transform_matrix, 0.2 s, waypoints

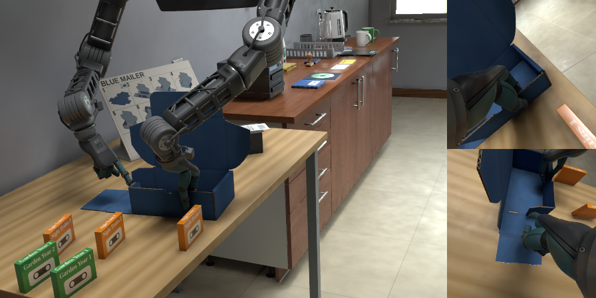R 331 -252 71, -35 -33 -88, 30 85 -44, 0, tips 26 84 87, 27 143 97, 5 40 64, -10 38 59. L 424 30 43, 12 -4 -99, 98 -17 13, 0, tips 15 -38 124, 22 -50 126, 3 -49 125, -13 -46 121. Base. Camera 1730 561 644, -90 -29 -31, -29 96 -7
right matrix: -0.885 0.302 -0.354 0.331 0.420 0.846 -0.329 -0.252 0.200 -0.440 -0.875 0.071; gripper: 0.000; thumb: 0.026 0.084 0.087; index: 0.027 0.143 0.097; middle: 0.005 0.040 0.064; ring: -0.010 0.038 0.059
left matrix: 0.169 0.978 0.123 0.424 0.985 -0.166 -0.040 0.030 -0.019 0.128 -0.992 0.043; gripper: 0.000; thumb: 0.015 -0.038 0.124; index: 0.022 -0.050 0.126; middle: 0.003 -0.049 0.125; ring: -0.013 -0.046 0.121
base: 0.000 0.000 0.000

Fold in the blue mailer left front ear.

right matrix: -0.875 0.355 -0.331 0.295 0.438 0.871 -0.223 -0.277 0.209 -0.340 -0.917 0.060; thumb: 0.026 0.084 0.088; index: 0.027 0.143 0.096; middle: 0.005 0.040 0.063
left matrix: 0.170 0.978 0.125 0.424 0.985 -0.166 -0.042 0.029 -0.020 0.131 -0.991 0.039; thumb: 0.017 -0.078 0.101; index: 0.018 -0.025 0.113; middle: 0.004 -0.042 0.121; ring: -0.011 -0.040 0.118
base: 0.000 0.000 -0.001
